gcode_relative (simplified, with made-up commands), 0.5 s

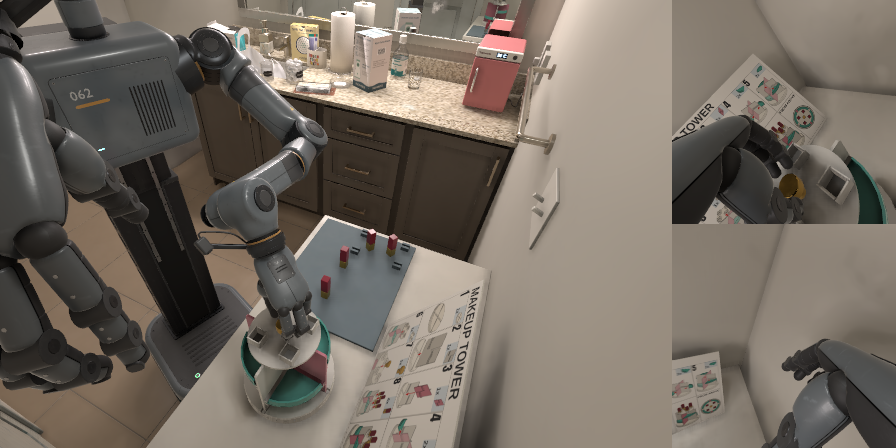R 701 -168 579, -3 23 -97, 86 -49 -14, 96, tips 17 -13 122, 29 106 123, 6 107 125, -18 107 121. L 608 6 218, -1 -3 -100, -100 7 1, 32, tips 16 -22 123, 26 -71 124, 6 -71 124, -13 -40 66. Camera 910 -172 769, -52 52 -68, 69 72 3

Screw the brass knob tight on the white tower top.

T1 G91 G1 X0.0 Y-0.2 Z0.0
T2 G91 G1 X1.1 Y-0.3 Z-0.5 A0.2 B0.0 C28.3 S32.5
